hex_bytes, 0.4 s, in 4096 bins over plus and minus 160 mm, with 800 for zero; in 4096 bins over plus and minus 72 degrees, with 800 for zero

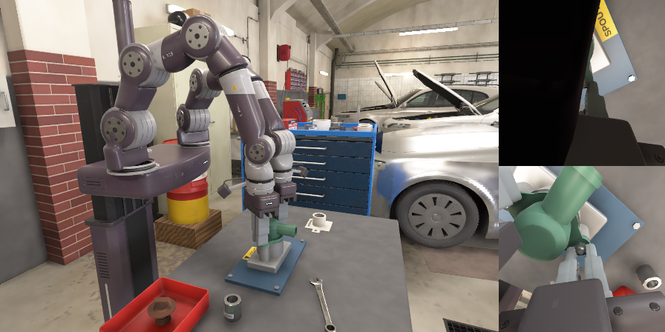R 20 341 659, -1 100 0, 41 0 -91, 12. L 77 341 752, 0 100 0, -42 0 91, 12. Base. Camera 433, 0 23 97, 100 2 0

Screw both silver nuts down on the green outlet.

8037DF8008018019B4B668027DB7F57FC7FE9B4C41800800800
